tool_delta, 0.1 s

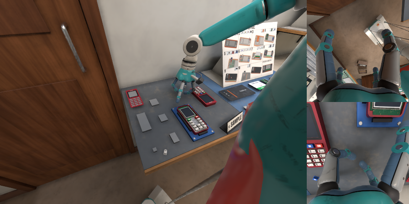R 140 342 431, -5 99 -11, -92 0 40, 14, tips 0 -14 111, 96 0 108, 0 14 112, -94 0 110. L -407 -35 42, 0 100 0, 71 0 71, 126, tips 0 73 123, 73 0 123, 0 -73 123, -73 0 123. Base. Head -45 43. Camera 1164, 0 68 73, 100 0 0

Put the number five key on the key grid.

R490500489501499493506t500497500i500500500m500504500r498500500 L500500500 B500500500
